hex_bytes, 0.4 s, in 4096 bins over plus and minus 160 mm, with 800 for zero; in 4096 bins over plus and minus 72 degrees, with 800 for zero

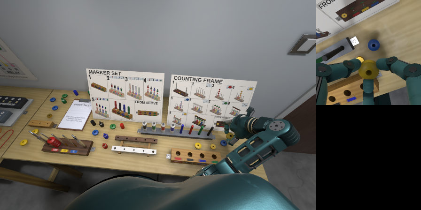R 340 599 283, -1 99 13, 46 12 -88, 28, tips 0 -22 152, 20 11 152, -19 11 152. Base. Head -35 52. Camera 1506, 0 79 62, 100 0 0

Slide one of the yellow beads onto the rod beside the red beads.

4363AE7448A081A73EE8A800800800800800800800800800800800800800800
